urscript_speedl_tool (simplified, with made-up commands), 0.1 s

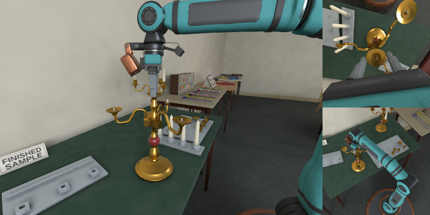R -24 92 515, 0 100 0, -6 0 -100, 60. Base. Camera 411, 0 28 96, 100 -1 0

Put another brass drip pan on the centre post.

speedl(in_tool([0.000, 0.000, 0.000, 0.00, 0.00, 0.00]), a=5)
rq_move(88)
set_base([0.000, 0.000, 0.00])
